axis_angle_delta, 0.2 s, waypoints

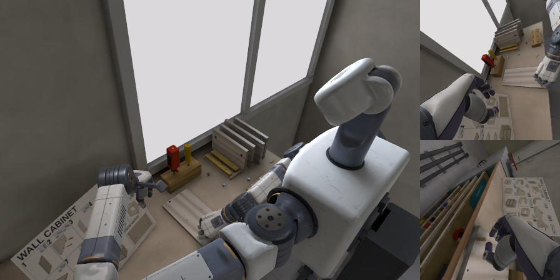R 368 99 46, 44 -8 -89, 17 98 0, 5, tips 18 33 107, 18 61 108, 6 43 74, -10 40 66, -21 39 59. L 461 284 320, 0 0 -100, -64 77 0, 26, tips 15 -26 125, 24 -67 125, 6 -67 125, -10 -40 66, -21 -39 60. Base. Camera -71 545 1031, 54 -55 -64, -69 -73 4

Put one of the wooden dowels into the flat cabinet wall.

right position: 0.0 0.0 0.0; rotation: 0.21 0.98 0.01 1.5; gripper: 0.4; thumb: 0.0 0.0 0.0; index: 0.0 -0.1 0.0; middle: 0.0 0.0 0.0; ring: 0.0 0.0 0.0; little: 0.0 0.0 0.0
left position: 0.0 0.0 0.0; gripper: 2.6; thumb: 0.0 0.0 0.0; index: 0.0 0.0 0.0; middle: 0.1 0.0 0.0; ring: 0.0 0.0 0.0; little: 0.1 0.0 0.0
base: 0.0 0.0 0.0
